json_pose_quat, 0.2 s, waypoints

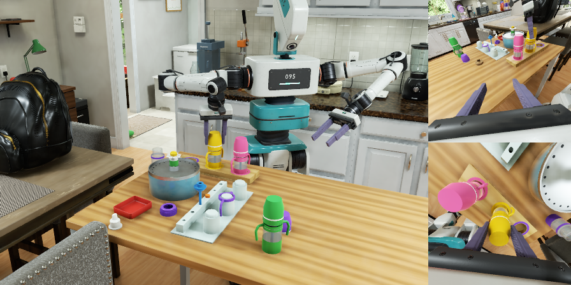R 278 -383 143, -26 3 -96, -11 -99 0, 59. L 404 46 156, 24 -81 -53, -96 -28 0, 75. Base. Camera 1866 -760 715, -92 22 -33, 23 97 0
{"right": {"position": [0.278, -0.383, 0.143], "rotation": [0.008, -0.990, 0.055, 0.132], "gripper": 0.059}, "left": {"position": [0.404, 0.046, 0.156], "rotation": [0.289, 0.699, -0.526, 0.388], "gripper": 0.075}, "base": [0.000, 0.000, 0.000]}

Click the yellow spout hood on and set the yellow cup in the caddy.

{"right": {"position": [0.278, -0.384, 0.138], "gripper": 0.051}}
